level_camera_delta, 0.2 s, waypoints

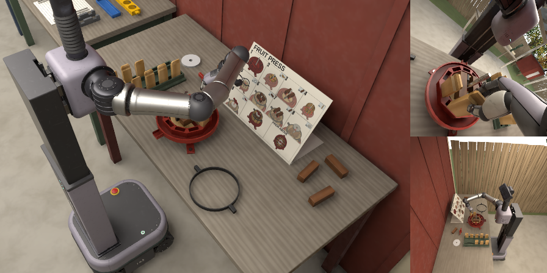R 25 1059 1104, 0 100 0, -100 0 2, 11, tips 13 27 105, 20 50 106, 5 51 105, -8 36 47. Base. Camera 1245, 0 77 64, 100 0 0

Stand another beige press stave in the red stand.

R499509498499498500489t502518493i498489496m500493497r500500500 B500500500
